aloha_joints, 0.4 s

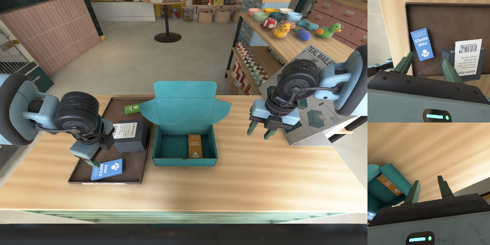R joints 141 50 -120 114 -82 73 -102, 468 -255 153, 0 0 -100, -33 -94 0, 44. L joints 138 50 -123 128 -97 79 -28, 412 267 121, 6 21 -98, 97 -24 1, 74. Torso joints 390. Base. Head 0 50. Camera 197 0 539, 64 0 -77, 0 -100 0
[2.410, 0.873, -2.144, 2.227, -1.692, 1.386, -0.486, 0.67, 2.457, 0.875, -2.103, 1.983, -1.423, 1.272, -1.781, 0.40, 0.390, 0.000, 0.000, 0.000, 0.000, 0.879]

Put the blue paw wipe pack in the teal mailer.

[2.423, 0.914, -2.173, 2.211, -1.646, 1.400, -0.246, 0.67, 2.462, 0.876, -2.101, 1.984, -1.421, 1.276, -1.781, 0.40, 0.389, 0.000, 0.000, 0.000, 0.002, 0.879]
